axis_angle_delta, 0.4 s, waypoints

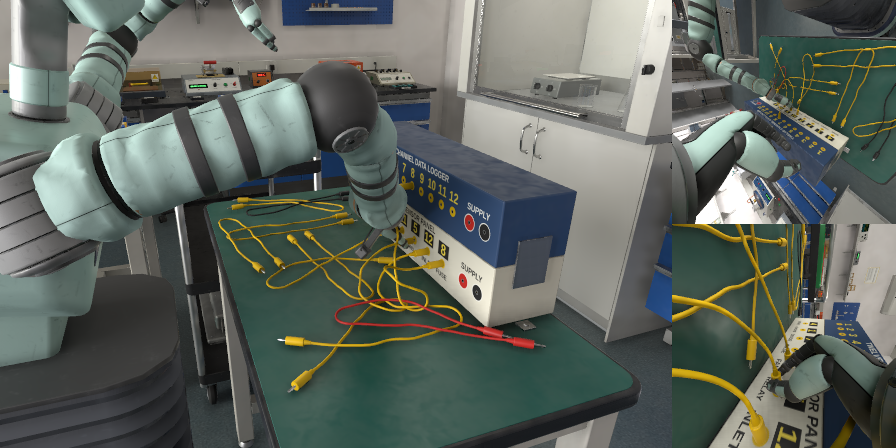R 628 36 54, 67 6 -74, -4 100 5, 3, tips 15 29 104, 13 51 106, 6 38 53. L 463 350 402, 64 28 -71, 0 93 37, 8, tips 12 -25 104, 13 -54 105, 6 -37 63. Base. Camera 218 -733 458, 31 87 -39, 94 -34 -1

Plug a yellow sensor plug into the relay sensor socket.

right position: -0.2 0.1 -0.1; rotation: -0.04 0.03 -1.00 1.1; gripper: 1.0; thumb: -0.1 -0.6 0.0; index: -0.1 0.6 -0.1; middle: 0.0 -0.1 0.4
left position: -0.1 0.0 0.0; gripper: 0.8; thumb: 0.0 0.1 0.0; index: 0.0 0.0 0.0; middle: 0.0 0.0 -0.1
base: 0.0 0.0 0.0
